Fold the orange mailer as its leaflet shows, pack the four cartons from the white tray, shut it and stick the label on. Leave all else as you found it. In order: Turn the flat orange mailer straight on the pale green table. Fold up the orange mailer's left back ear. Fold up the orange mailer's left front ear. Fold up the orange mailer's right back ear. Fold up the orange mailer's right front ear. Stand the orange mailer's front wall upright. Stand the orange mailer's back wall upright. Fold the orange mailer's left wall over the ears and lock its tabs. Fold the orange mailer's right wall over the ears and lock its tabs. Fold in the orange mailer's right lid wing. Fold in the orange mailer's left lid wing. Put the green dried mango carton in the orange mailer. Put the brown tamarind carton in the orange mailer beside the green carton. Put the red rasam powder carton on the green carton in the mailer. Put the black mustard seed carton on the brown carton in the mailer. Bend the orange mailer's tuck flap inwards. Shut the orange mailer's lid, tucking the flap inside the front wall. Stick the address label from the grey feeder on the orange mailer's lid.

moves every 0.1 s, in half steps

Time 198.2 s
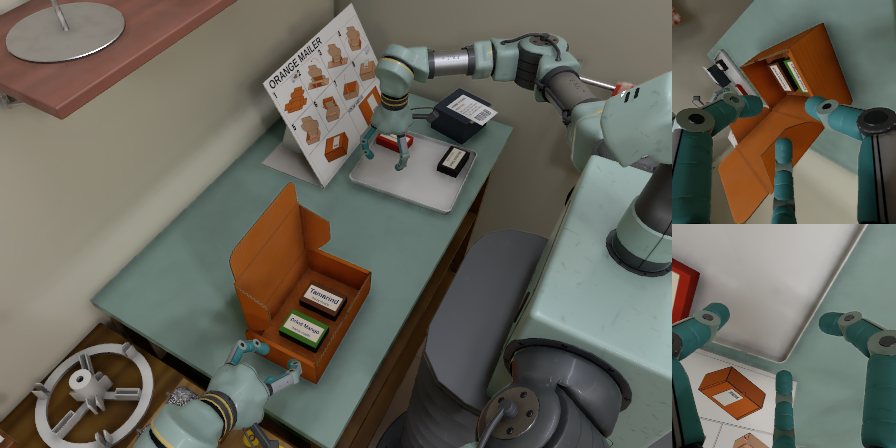C550 R536710484500600500446500416081t500440647i537521647m463522647e606643474 L479695339537562569471579446044t500530646i526485647m474485646e488660235

R525506653501504502500
R524508651501504502500
R523524641
R520540621502504499500
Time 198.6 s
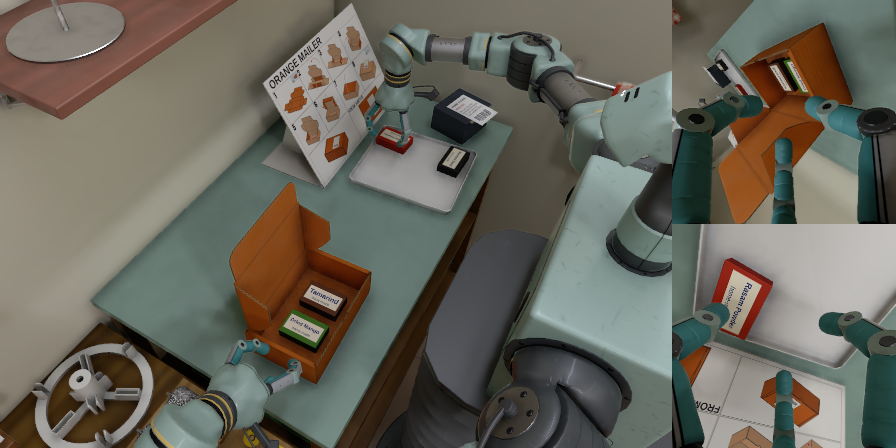C550 R539713507500600499445499417081t500440647i537521647m463522647e602643474 L479695339537562569471579446044t500530646i526485647m474485646e488660235

R515538582
hold
hold
hold
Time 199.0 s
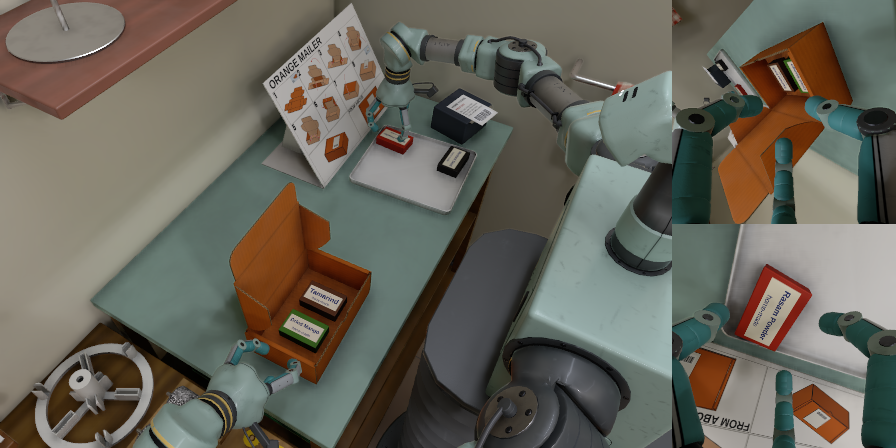C550 R541717515500600500444500417081t500440647i537521647m463522647e596646473 L479695339537562569471579446044t500530646i526485647m474485646e488660235

hold
hold
R502498499 L502498499
hold
R502514496
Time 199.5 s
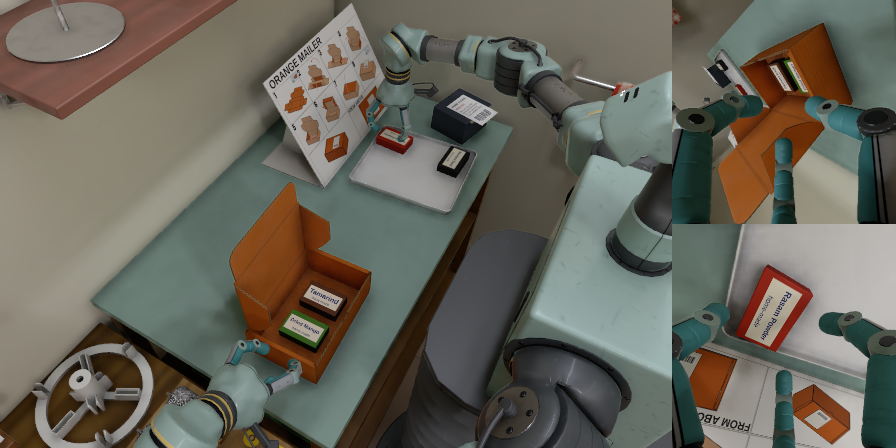C550 R541717515500600500444500417081t500440647i537521647m463522647e596646472 L479695339537562569471579446044t500530646i526485647m474485646e488660235

R504544491500498500500
R504566488
R504570491
R503554493
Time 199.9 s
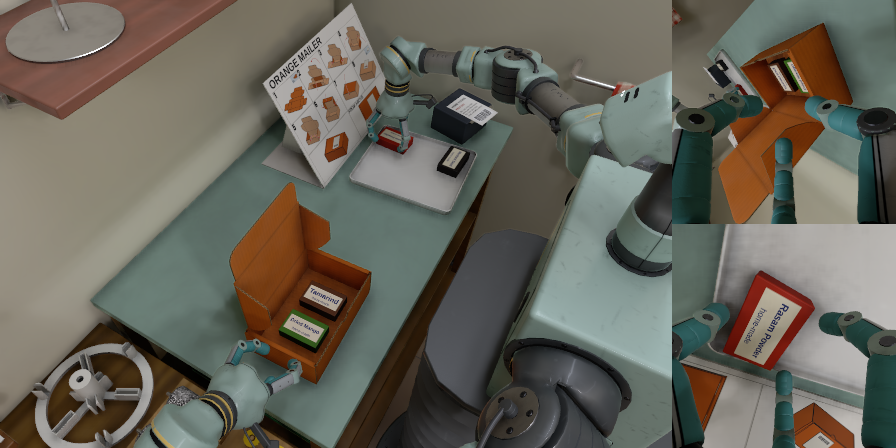C550 R541726514501600500444500417081t500440647i537521647m463522647e595650472 L479695339537562569471579446044t500530646i526485647m474485646e488660235

R502532496
hold
hold
hold
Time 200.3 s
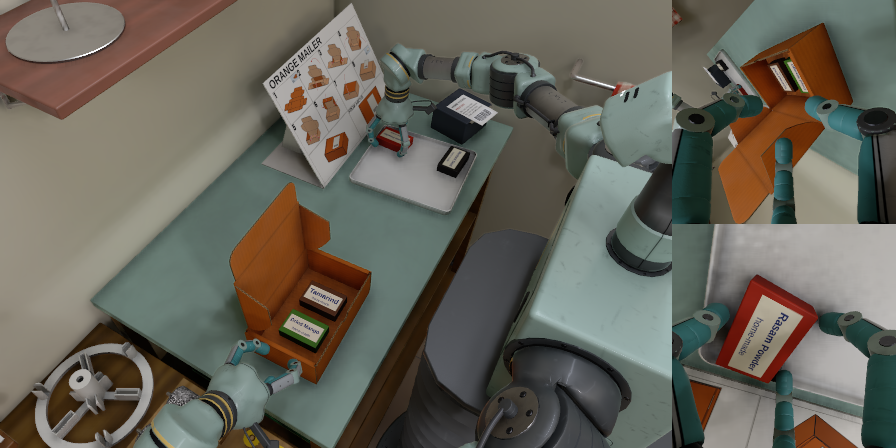C550 R541729514500600500444500417081t500440647i537521647m463521647e595652471 L479695339537562569471579446044t500530646i526485647m474485646e488660235

Rm499500500
Rm498500500
hold
Rm497501500
R500496496
Rm496501501
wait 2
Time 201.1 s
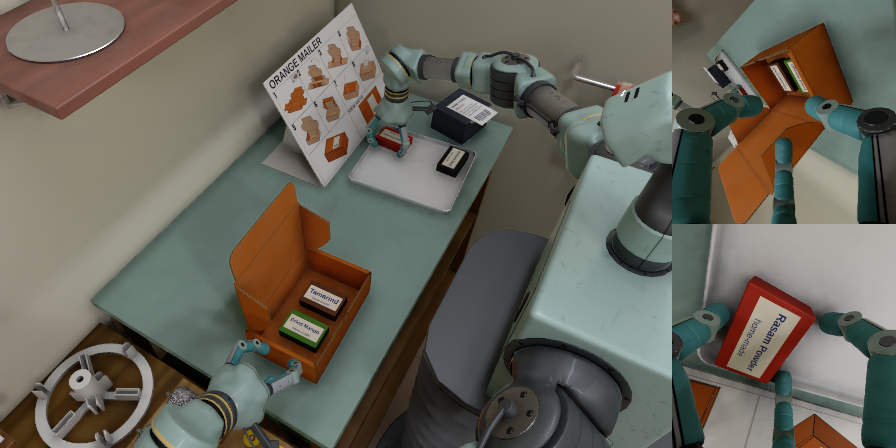C550 R541729513500600500444500417082t500440647i537521647m461522647e595652471 L479695339537562569471579446044t500530646i526485647m474485646e488660235

Rm498501500
Rm500501500
Rm501501499
Rt500511500i495498500m500501499
Ri497499501m505498500
Ri497498501m502498501
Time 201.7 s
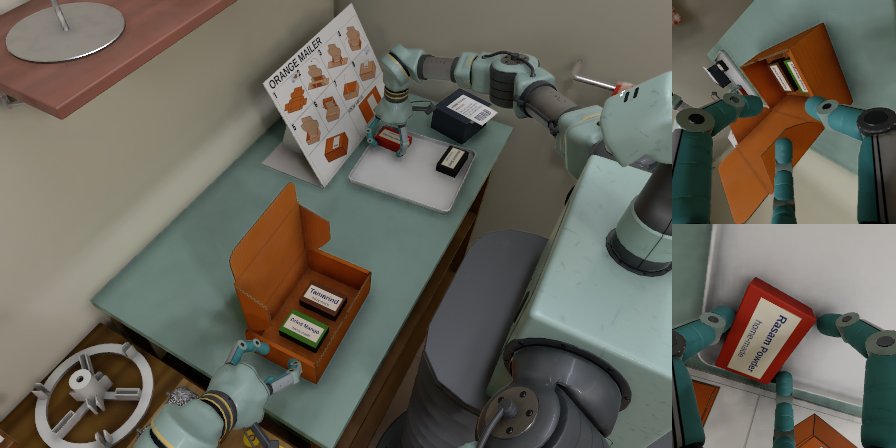C550 R541729514500600500444500417075t500448647i535520647m462522646e594652471 L479695339537562569471579446044t500530646i526485647m474485646e488660235

Rt500505500i498498501m502498501
Ri498498501m502498501
Ri497498501m503499501
Rt500503500
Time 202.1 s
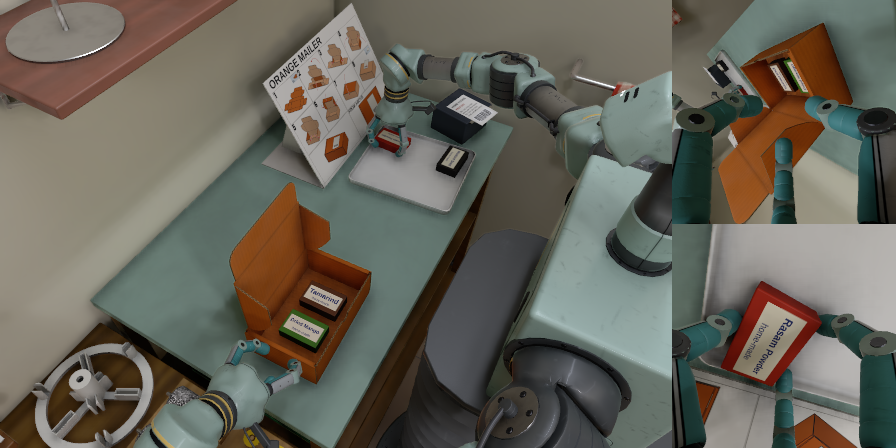C550 R541729513500600500444500417069t500451647i533519648m465520648e595652471 L479695339537562569471579446044t500530646i526485647m474485646e488660235

Ri498498501m503499501
Ri498497501m502498501
Rt500503499m502497501
Ri498497501m501496501
Ri498496501m501496501
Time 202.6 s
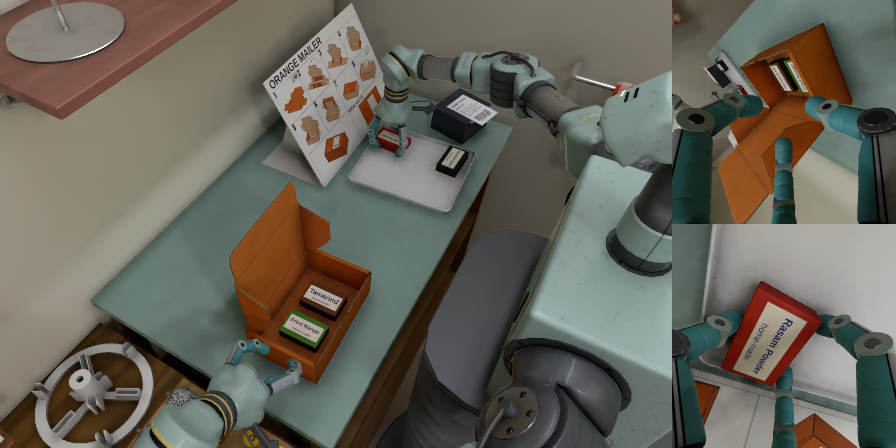C550 R541729513500600500444500417067t500451646i532519650m467519650e595652471 L479695339537562569471579446044t500530646i526485647m474485646e488660235

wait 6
R504498500
hold
hold
R501452495
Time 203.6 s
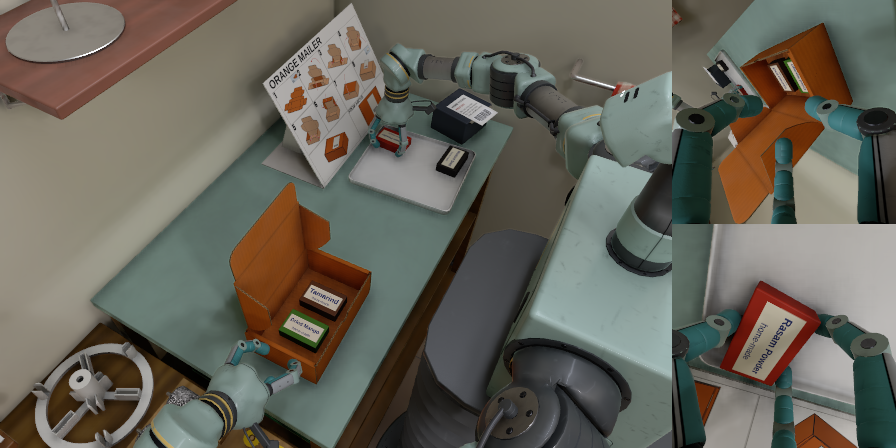C550 R541729514500600500444500417067t500451646i531518651m467519650e595652471 L479695339537562569471579446044t500530646i526485647m474485646e488660235

R501410486
R493394450501498502500
R490408410
R486438373500496500500
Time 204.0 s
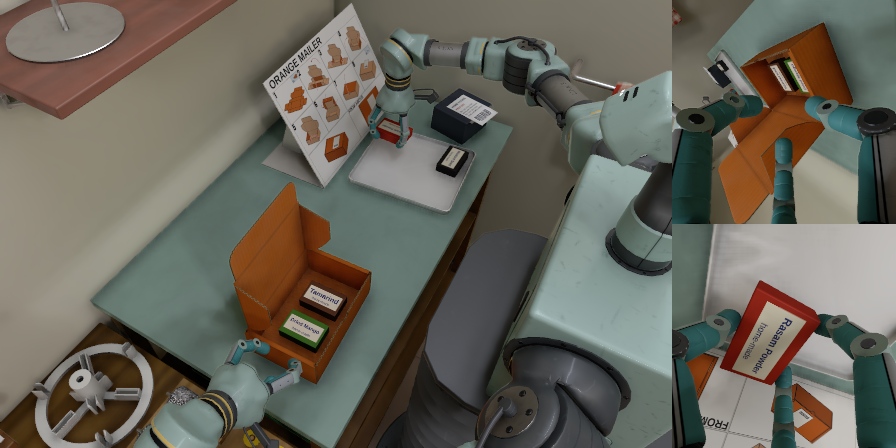C550 R540716506500600500445500416067t500451646i531518651m467519650e601646473 L479695339537562569471579446044t500530646i526485647m474485646e488660235

R481460354
R481474345
R479482342
R480484341498498501500
